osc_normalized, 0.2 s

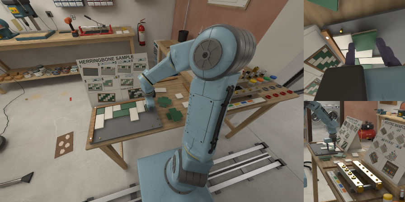R 444 78 46, 9 -1 -100, -100 0 -9, 48. Base. Head -15 47. Camera 17 165 533, 66 -17 -73, -25 -97 0

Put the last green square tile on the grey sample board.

[0.008, 0.006, -0.010, -0.007, 0.001, 0.000, -0.05, 0.000, 0.000, 0.000, 0.000, 0.000]
